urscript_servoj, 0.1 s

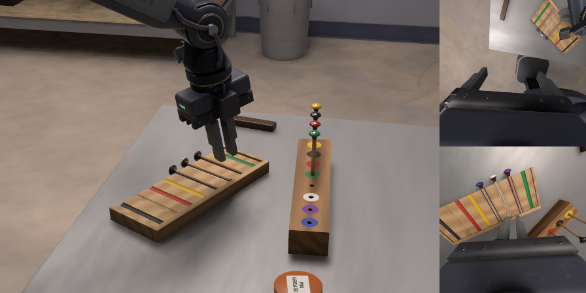R joints -41 74 -17 58 0 49 82, 564 146 71, 15 11 -98, 73 66 18, 13. L joints 4 6 -3 95 -20 77 -3, 400 335 310, 0 0 -100, 0 -100 0, 110. Torso joints 538. Camera 705 -888 607, -13 88 -45, 99 14 -1
servoj([-0.7113, 1.2966, -0.2942, 1.0126, 0.0031, 0.8625, 1.4383]) # right
rq_move(225) # right
servoj([0.0652, 0.1022, -0.0578, 1.6631, -0.3499, 1.3458, -0.0491]) # left
rq_move(0) # left
set_torso([0.538])

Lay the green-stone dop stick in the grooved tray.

servoj([-0.5198, 1.2519, -0.1696, 1.0071, 0.1455, 0.8177, 1.3904]) # right
